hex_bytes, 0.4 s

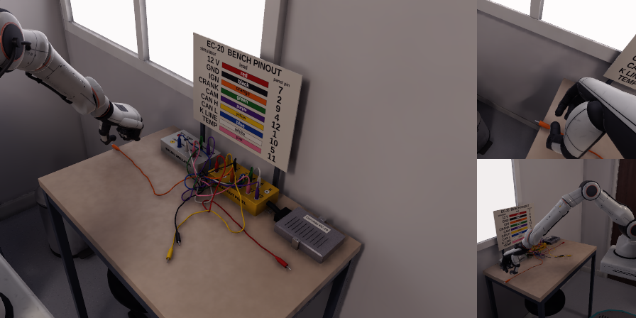R -363 730 1137, -22 95 20, 68 0 73, 4, tips 24 48 154, 25 86 157, 9 62 105, -14 57 94, -30 56 84. Base. Camera 778, 4 57 82, 100 -6 0

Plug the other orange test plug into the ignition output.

80880388C800800800F83800800800800800800800800800800800800800800800800800800
